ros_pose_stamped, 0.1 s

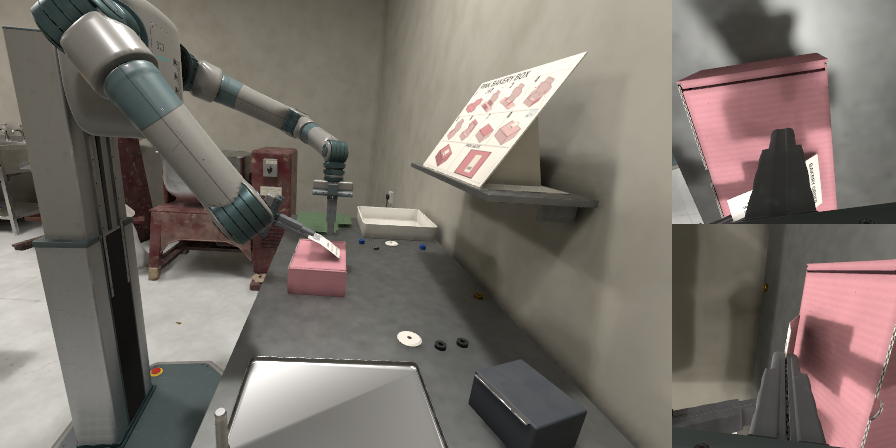R 502 -1 149, 91 -13 -39, -39 5 -92, 0. L 573 73 136, -2 -12 -99, 99 -14 0, 0. Base. Camera 452 -927 461, 13 95 -28, 99 -12 6
right_pose: {position: {x: 0.5019, y: -0.0008, z: 0.1486}, orientation: {x: -0.546, y: 0.629, z: -0.418, w: 0.361}}
right_gripper: {position: 0.0001}
left_pose: {position: {x: 0.5728, y: 0.0727, z: 0.1361}, orientation: {x: 0.754, y: 0.653, z: -0.047, w: 0.039}}
left_gripper: {position: 0.0000}
base: {forward: 0.0000, left: 0.0000, turn_left: 0.000}

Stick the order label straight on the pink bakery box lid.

right_pose: {position: {x: 0.4967, y: -0.0023, z: 0.1294}, orientation: {x: -0.546, y: 0.628, z: -0.419, w: 0.363}}
right_gripper: {position: 0.0000}
left_pose: {position: {x: 0.5758, y: 0.0363, z: 0.1296}, orientation: {x: 0.756, y: 0.654, z: -0.025, w: 0.021}}
base: {forward: 0.0001, left: -0.0001, turn_left: 0.000}
